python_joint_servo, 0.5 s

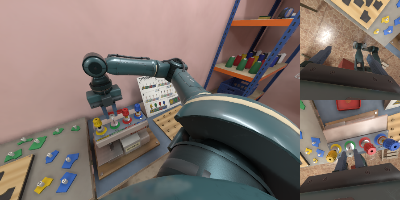R joints 91 51 -77 115 96 -102 85, 403 -199 1034, -1 0 -100, -34 -94 0, 23. L joints -6 114 26 123 120 -91 40, 323 330 1112, 0 0 -100, 0 -100 0, 110. Torso joints 398. Base. Head -51 37. Camera 84 -67 1340, 50 -62 -60, -78 -63 0
right.servo_j([1.581, 0.884, -1.350, 2.002, 1.684, -1.779, 1.483])
right.gripper.move(0.023)
left.servo_j([-0.113, 1.983, 0.446, 2.148, 2.086, -1.597, 0.702])
left.gripper.move(0.110)
torso.move(0.398)
base.move(0.000, 0.000, 0.000)
head.move(-0.890, 0.647)

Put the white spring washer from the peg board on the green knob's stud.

right.servo_j([1.521, 0.898, -1.374, 2.023, 1.625, -1.723, 1.478])
right.gripper.move(0.017)
head.move(-0.888, 0.647)
